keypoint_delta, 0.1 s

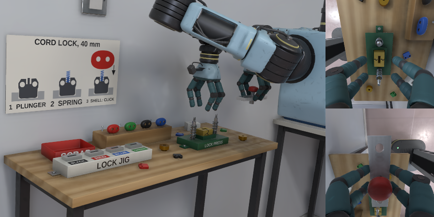R 345 213 1454, -1 100 -1, 71 0 -71, 29, tips 19 -23 130, 19 23 131, -19 23 131, -19 -23 131. L 152 229 1277, -1 100 -1, -71 0 71, 45, tips 19 31 131, 19 -31 131, -19 -31 131, -19 31 131. Base. Camera 360, 2 19 98, 100 -9 0

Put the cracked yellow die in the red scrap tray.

R513500512513500491492500512t500524490i500462480m500462480r500537480 L511501508499500506505500500t500500500i500500500r500500500 B500500500
